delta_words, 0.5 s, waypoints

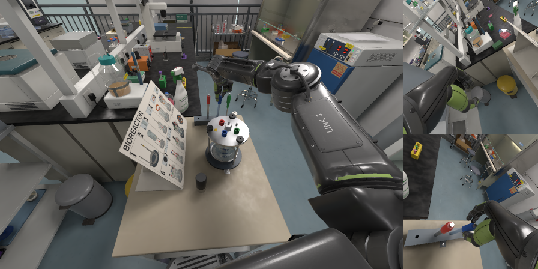R 92 406 658, 1 100 2, 44 -2 90, 28, tips 16 26 124, 23 68 125, 5 69 125, -10 40 63, -21 39 58. L -475 157 207, -1 100 0, 26 0 -97, 32, tips 15 -23 124, 21 -71 125, 4 -70 125, -12 -71 121, -27 -72 109. Base. Head -15 46. Camera 582, 0 72 69, 100 0 0

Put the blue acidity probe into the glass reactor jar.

R right 3 up 1 near 1 close 1t500500500i500500500m501499500r500500502l500500502 L right 0 open 1t501500500l500500500 B500500500 E501500
